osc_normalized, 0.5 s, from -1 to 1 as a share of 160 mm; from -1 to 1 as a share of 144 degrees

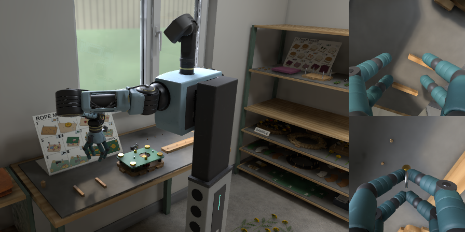R 427 -329 116, 1 -1 -100, -96 -28 -1, 0, tips 19 -7 130, 19 7 131, -19 4 130, -19 -6 130. L 378 238 125, 1 0 -100, -96 -27 0, 41, tips 19 29 131, 19 -29 131, -19 -29 131, -19 29 131. Base. Camera -686 1075 820, 56 -76 -34, -79 -61 4

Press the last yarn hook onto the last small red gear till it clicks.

[-0.512, 0.343, -0.018, 0.001, 0.000, 0.360, 1.00, 0.000, 0.000, 0.000, 0.000, 0.000, 0.000, 0.000, 0.000, 0.000, 0.000, 0.000, 0.000, 0.000, 0.000, 0.000, 0.000, 0.000, 0.000, 0.26, 0.000, 0.000, 0.000, 0.000, 0.000, 0.000, 0.000, 0.000, 0.000, 0.000, 0.000, 0.000, 0.000, 0.000, 0.000]
